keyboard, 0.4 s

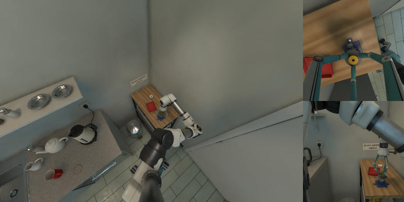R 117 1092 496, 0 100 0, -23 0 -97, 37, tips 0 -25 200, 22 13 200, -22 12 200. Base. Camera 1197, 0 85 52, 100 0 0

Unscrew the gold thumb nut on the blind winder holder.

> e46 x1
